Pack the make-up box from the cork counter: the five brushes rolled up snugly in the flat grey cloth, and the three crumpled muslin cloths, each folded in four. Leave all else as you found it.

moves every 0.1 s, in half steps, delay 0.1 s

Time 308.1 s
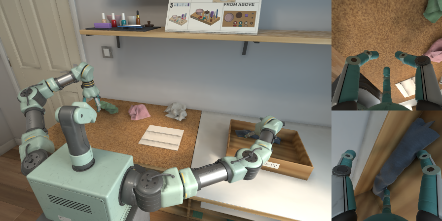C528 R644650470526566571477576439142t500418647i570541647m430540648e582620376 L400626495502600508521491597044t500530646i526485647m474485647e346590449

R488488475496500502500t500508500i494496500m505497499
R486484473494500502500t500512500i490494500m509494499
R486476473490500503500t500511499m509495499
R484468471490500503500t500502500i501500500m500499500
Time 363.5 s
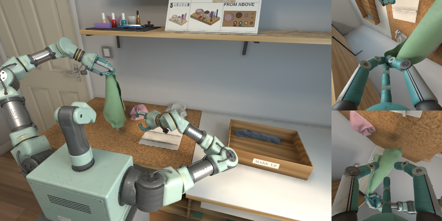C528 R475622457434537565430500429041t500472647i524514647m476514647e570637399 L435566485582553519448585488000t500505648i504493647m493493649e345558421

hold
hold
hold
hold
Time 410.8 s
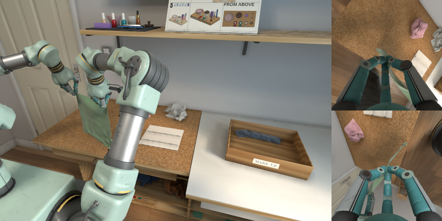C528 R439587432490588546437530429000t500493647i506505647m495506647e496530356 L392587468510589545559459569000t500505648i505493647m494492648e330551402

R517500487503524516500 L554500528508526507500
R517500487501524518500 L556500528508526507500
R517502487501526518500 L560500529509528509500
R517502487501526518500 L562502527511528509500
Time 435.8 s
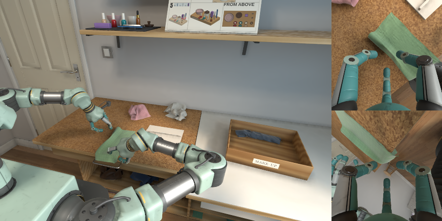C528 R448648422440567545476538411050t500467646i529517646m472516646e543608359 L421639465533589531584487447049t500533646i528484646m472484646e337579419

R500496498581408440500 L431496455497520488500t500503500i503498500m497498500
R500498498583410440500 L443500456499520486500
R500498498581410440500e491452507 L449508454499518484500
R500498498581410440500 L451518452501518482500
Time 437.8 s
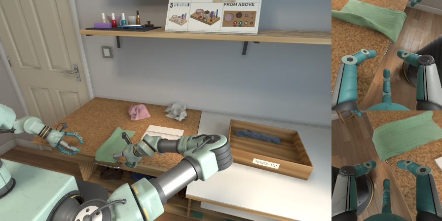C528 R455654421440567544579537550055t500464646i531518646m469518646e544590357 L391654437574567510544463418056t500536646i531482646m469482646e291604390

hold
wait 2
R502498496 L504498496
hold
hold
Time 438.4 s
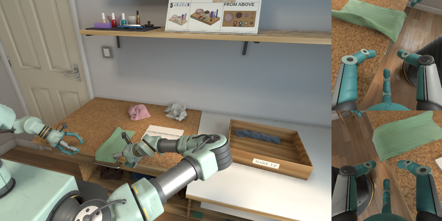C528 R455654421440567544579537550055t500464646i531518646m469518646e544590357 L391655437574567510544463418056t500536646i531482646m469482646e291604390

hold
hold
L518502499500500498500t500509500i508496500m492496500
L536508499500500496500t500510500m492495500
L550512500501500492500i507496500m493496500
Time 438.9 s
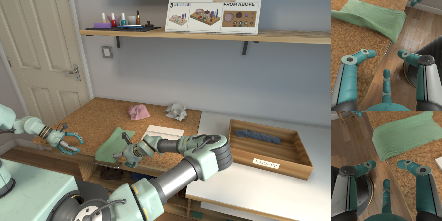C528 R455654421440567544579537550055t500464646i531518646m469518646e544590357 L393655437574566510544463418064t500541646i535480646m465480646e293605392

L552514500501500492500t500503500e530506534
L550512500503500492500e526506530
L546510497503500492500
L544508495503500492500
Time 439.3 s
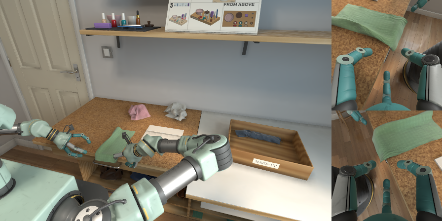C528 R455654421440567544579537549055t500464646i531518646m469518646e544590357 L400657438577563510543461418075t500545646i539477646m461477646e296606396

L540506495501500492500
L541504493501500492500
L537502493501500492500
L537500493
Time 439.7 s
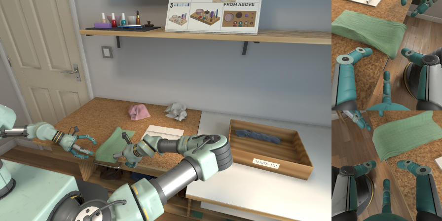C528 R455654421440567544579537549055t500464646i531518646m469518646e544590357 L409659437580559510540459418075t500546646i539477646m461477646e301608400

L537498491
L537498491
L537498491
L533496490
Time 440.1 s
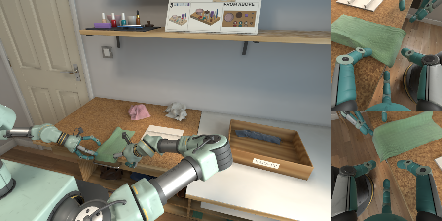C528 R455654421440567544579537550055t500464646i531518646m469518646e544590357 L415659436581557510540459418075t500546646i539477646m461477646e305608404

L529496490
L521496492
L517498493
hold
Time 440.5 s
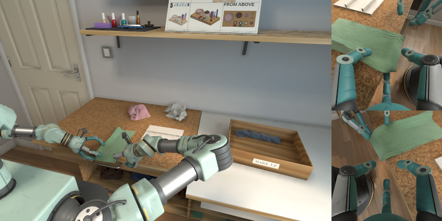C528 R455654421440567544579537550055t500464646i531518646m469518646e544590357 L420659435581557510540459418075t500546646i539477646m461477646e307608406

hold
hold
L502498496500498500500t500497500i498501500m502501500
L504498494500496500500t500496500i496503500m504503500
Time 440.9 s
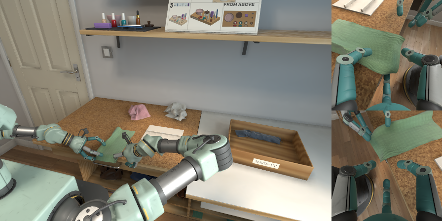C528 R455654421440567544579537550055t500464646i531518646m469518646e544590357 L421659435581557510540459418075t500546646i539477646m461477646e308608407

L504498494500494500500t500497500i497501500m503502500
L505496492500494502500t500498500i498501500
L503496492500494502500t500494499i493504499m507504499
L503496492500494502500t500495500i496502500m504502500
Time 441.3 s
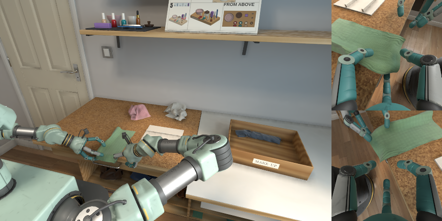C528 R455654421440567544579537550055t500464646i531518646m469518646e544590357 L421659434581558513542459419068t500542646i537479646m464479646e308608407

L501496492500494502500t500496500i496502500m504502500
L501496492500494502500t500496501i497502501m504502501
L501494490502494500500t500496500
L501492490500494500500t500495500i496502500m504502500
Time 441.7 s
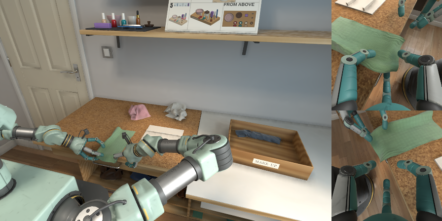C528 R455654421440567544579537550055t500464646i531518646m469518646e544590357 L421659433579559516546459421055t500535647i531482646m469482647e308609407

L499492490500492500500t500495500i496503500m505503500
L499492492500492502500t500495500i496503500m505503500
L499494490500494502500t500495500i496503500m505503500
L499494492500494502500t500495500i496502500m505503500
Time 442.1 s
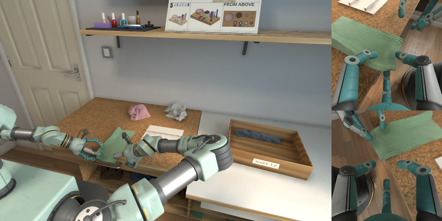C528 R455654421440567544579537550055t500464646i531518646m469518646e544590357 L421658432579559519549460423045t500530647i527485647m474485647e307610406

L497496492500494500500t500495500i495502500
L496496494500494500500t500495500i496502500m505503500
L496498494500494502500t500496500i496502500
L496498494500494502500t500495500i496503500m505503500
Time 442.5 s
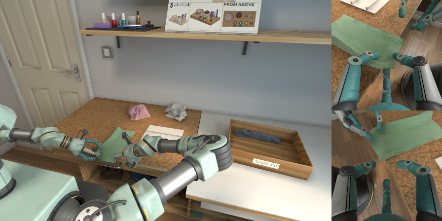C528 R455654421440567544579537550055t500464646i531518646m469518646e544590357 L421658431577560522552460425031t500523646i522487647m480488647e307611406

L496498494500494502500t500496500i496503500
L496498496500494500500t500495500i496503500m505503500
L496500496500494502500i495502500
L496502496500494502500t500495500i495502500m505503500
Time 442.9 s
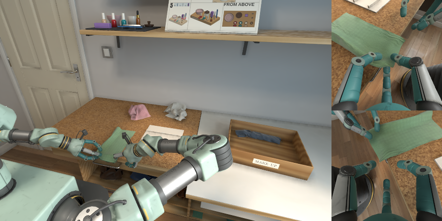C528 R455654421440567544579537550055t500464646i531518646m469518646e544590357 L420658431576560524555460427022t500518647i518490647m484491647e307612405

L496502496500494502500t500495500i495502500m505503500
L496500496500494500500t500495500i495503500m505503500
L496500496500494500500t500495500i495503500m505503499
L496502496500494502500t500495500i495503499m506503499
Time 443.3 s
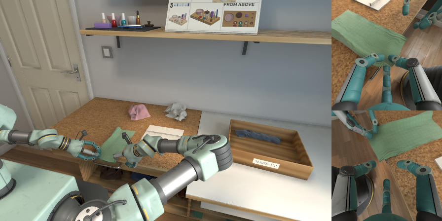C528 R455654421440567544579537550055t500464646i531518646m469518646e544590357 L419659431574561527558460429008t500511647i511493647m490494647e306613405

Lt500495500i495503500m505503500
Lt500494499i495503499m506504499
Lt500493499i494503499m505503498
Lt500495499i493503499m503502498
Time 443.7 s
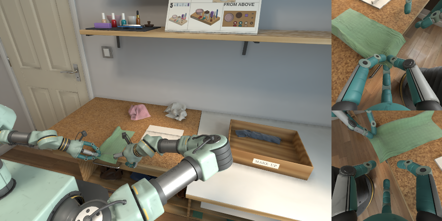C528 R455654421440567544579537550055t500464646i531518646m469518646e544590357 L419659430573562529560461430003t500508648i509496648m492494649e306614405

Lt500498499i493503499
Li492504498
Lt500492496i492504494m511507494
Lt500488494i487506491m516510490
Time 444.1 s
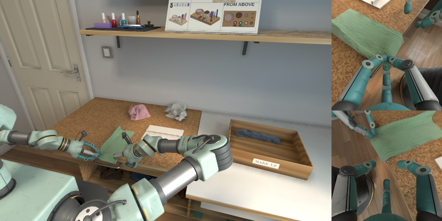C528 R455654421440567544579537550055t500464646i531518646m469518646e544590357 L419659430573562529560461430001t500507648i506498649m490494649e306614405

Lt500485492i484508488m520512487
hold
hold
hold
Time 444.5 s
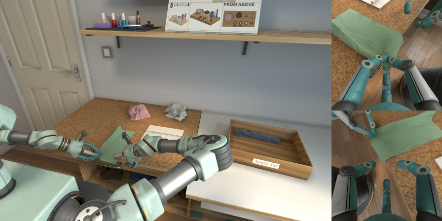C528 R455654421440567544579537550055t500464646i531518646m469518646e544590357 L419659430573562529560461430000t500506647i506497648m491494649e306614405

L504482498494492500500
L508468499488486501500e515476515
L512456499482482501500
L512454501482480503500
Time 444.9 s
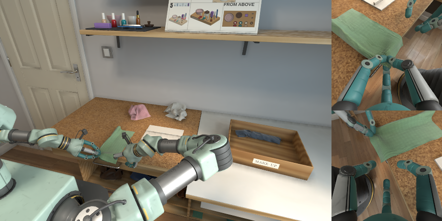C528 R455654421440567544579537550055t500464646i531518646m469518646e544590357 L420656430572563529563458435000t500506647i506497648m491494649e307613406

L512454501482480503500
L512454503482480503500
L512454503480480503500
L514456505480480503500
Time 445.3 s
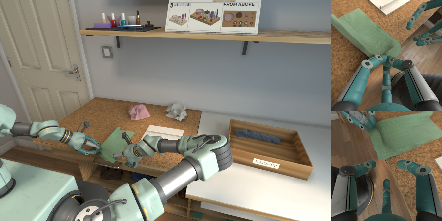C528 R455654421440567544579537550055t500464646i531518646m469518646e544590357 L421649431567568530571452449000t500506647i506497648m491494649e311607409

L514456505482480503500
L516458507482480503500
L516458507482480501500
L515458509482480501500
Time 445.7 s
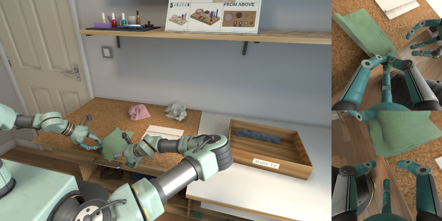C528 R455654421440567544579537550055t500464646i531518646m469518646e544590357 L424642432563572530577448463000t500506647i506497648m491494649e316602412

L513458511482480503500
L515456513482480503500
L515458515482480503500
L517458515480480503500
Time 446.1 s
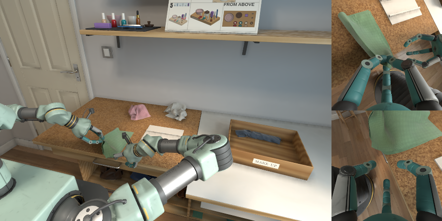C528 R455654421440567544579537550055t500464646i531518646m469518646e544590357 L427634435558577529582446481000t500506647i506497648m491494649e323595416

L517458517480480501500
L519458517482480501500
L517460519482480503500
L517462519484482503500
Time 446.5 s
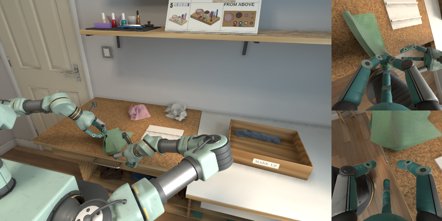C528 R455654421440567544579537550055t500464646i531518646m469518646e544590357 L429628438554580526583445496000t500506647i506497648m491494649e327591417

L511472513488488501500
hold
hold
hold
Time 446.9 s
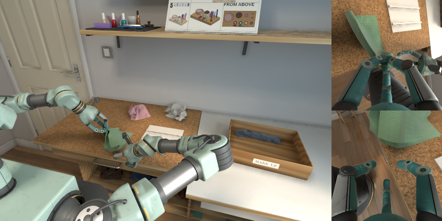C528 R455654421440567544579537550055t500464646i531518646m469518646e544590357 L431624440552582524584446505000t500506647i506497648m491494649e332588419

hold
hold
hold
L498500500
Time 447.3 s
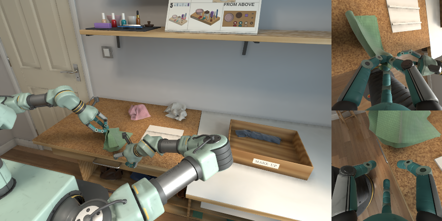C528 R455654421440567544579537550055t500464646i531518646m469518646e544590357 L431624440552582524584446505000t500506647i506497648m491494649e332588419

hold
hold
hold
hold
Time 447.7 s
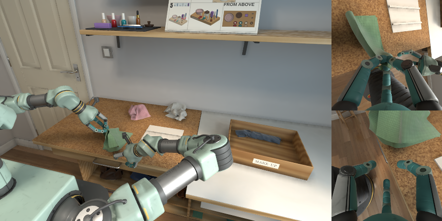C528 R455654421440567544579537550055t500464646i531518646m469518646e544590357 L431625441552582525584446505000t500506647i506497648m491494649e332588419

hold
hold
hold
hold
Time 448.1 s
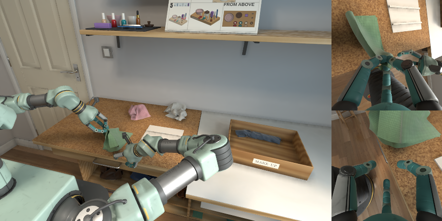C528 R455654421440567544579537550055t500464646i531518646m469518646e544590357 L431625441552582525584446505000t500506647i506497648m491494649e332588419

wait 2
R498488500493508510500 L499486508498496498500
R498480502487518519500 L499474520496490496500
R500472506482526527500 L498464528496488496500
R500472506482528527500 L500464528496486494500
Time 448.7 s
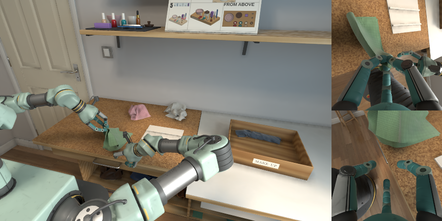C528 R455653421439565545579545543055t500464646i531518646m469518646e545592356 L431622443552582525583445509000t500506647i506497648m491494649e332587419

R499472508482526527500 L500466526496488494500
R497472508482526529500 L498468528496486494500
R497472508480526529500e507514492 L498468528496488494500
R497472508480528529500e504514494 L498470526496486494500
